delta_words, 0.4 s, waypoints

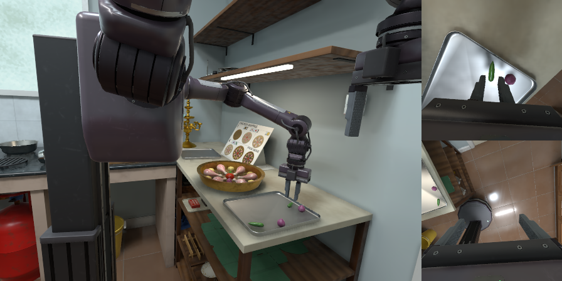R 255 36 296, 0 100 0, 16 0 -99, 110. L 342 358 783, 0 100 0, 78 0 -63, 25. Base. Camera 410, 1 19 98, 100 -5 0

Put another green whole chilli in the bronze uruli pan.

R right 0 L down 32 cw 1 close 3 B500500500
